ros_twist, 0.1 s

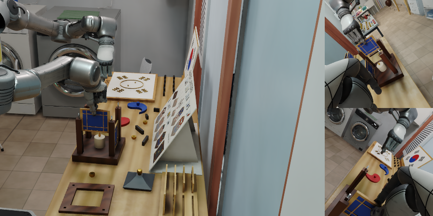R 521 -59 204, 2 9 -100, 5 99 10, 0, tips 17 43 134, 18 59 135, 7 48 68, -11 47 60. L 481 250 202, 0 0 -100, -17 98 0, 17, tips 15 -27 134, 16 -75 136, 7 -46 80, -11 -44 71. Base. Camera 848 -1397 842, -6 91 -41, 100 9 4

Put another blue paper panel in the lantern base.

right_twist: {linear: {x: 0.000, y: 0.001, z: -0.161}, angular: {x: 0.00, y: 0.00, z: 0.00}}
right_gripper: {position: 0.000}
right_thumb: {thumb_x: 0.000, thumb_y: 0.000, thumb_z: 0.000}
right_index: {index_x: 0.000, index_y: 0.000, index_z: 0.000}
right_middle: {middle_x: 0.000, middle_y: 0.000, middle_z: 0.000}
right_ring: {ring_x: 0.000, ring_y: 0.000, ring_z: 0.000}
left_twist: {linear: {x: 0.000, y: 0.000, z: 0.000}, angular: {x: 0.00, y: 0.00, z: 0.00}}
left_gripper: {position: 0.017}
left_thumb: {thumb_x: 0.000, thumb_y: 0.000, thumb_z: 0.000}
left_index: {index_x: 0.000, index_y: 0.000, index_z: 0.000}
left_middle: {middle_x: 0.000, middle_y: 0.000, middle_z: 0.000}
left_ring: {ring_x: 0.000, ring_y: 0.000, ring_z: 0.000}
cmd_vel: {linear: {x: 0.000, y: 0.000}, angular: {z: 0.00}}
